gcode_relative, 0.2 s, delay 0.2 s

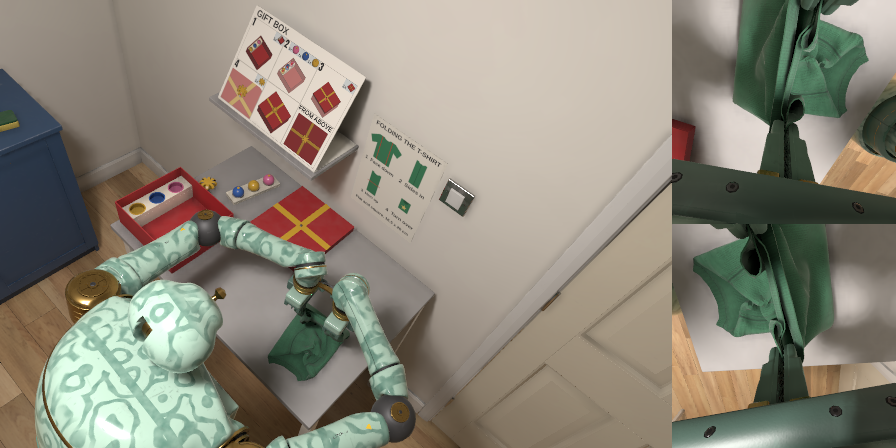R 525 -112 918, 0 0 -100, 98 19 0, 3. L 503 3 919, -1 0 -100, -98 -19 1, 3. Base. Camera -43 -380 2097, 54 34 -77, 68 -72 16

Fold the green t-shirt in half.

T1 G91 G1 X-2.6 Y-0.3 Z-1.6 A0.2 B-0.4 C0.0 S1.6
T2 G91 G1 X-1.7 Y0.1 Z-1.6 A0.2 B-0.4 C0.0 S1.7
